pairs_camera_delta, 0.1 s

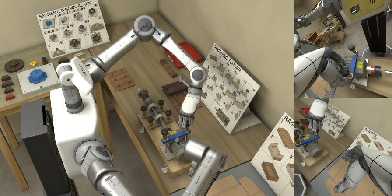R 210 270 1543, -16 69 70, 76 -37 54, 89, tips 10 -2 134, 25 104 136, 6 104 135, -12 104 131. L 181 112 1777, 8 73 67, 44 -63 64, 41, tips 14 -22 134, 25 -79 136, 7 -79 135, -11 -43 71. Base. Camera 1492, -9 -74 -66

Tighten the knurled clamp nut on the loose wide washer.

R: position x=+0 y=+0 z=+0 rotation rx=-0.1 ry=+0.0 rz=+0.0 grip=-1 thumb thumb_x=+0 thumb_y=-1 thumb_z=+0 middle middle_x=+0 middle_y=+1 middle_z=-1 ring ring_x=+0 ring_y=+0 ring_z=+0 | L: position x=+0 y=-2 z=+0 rotation rx=-2.2 ry=-11.1 rz=-10.6 grip=-9 thumb thumb_x=+1 thumb_y=-5 thumb_z=+0 index index_x=+0 index_y=+6 index_z=+0 middle middle_x=+0 middle_y=+5 middle_z=+0 ring ring_x=+0 ring_y=+0 ring_z=+0 | base forward=+0 left=+0 turn_left=+0.0
